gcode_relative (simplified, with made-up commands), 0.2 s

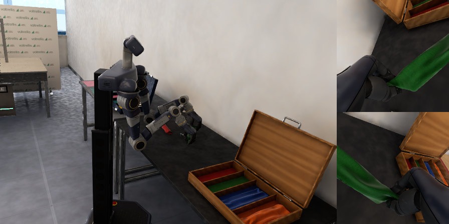R 465 -36 997, 0 2 -100, 99 -14 0, 1, tips 13 35 125, 21 50 126, 4 51 126, -12 47 122, -27 49 109. L 514 160 997, 0 -2 -100, -93 38 -1, 0, tips 18 -36 126, 21 -52 126, 3 -49 126, -12 -47 122, -27 -48 109. Base. Camera 323 -1650 1799, -1 94 -35, 100 4 8

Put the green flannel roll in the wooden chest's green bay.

T1 G91 G1 X0.0 Y0.0 Z0.0 A0.0 B0.0 C0.0 S0.0
M100 (base) 4.3 -1.7 -0.7
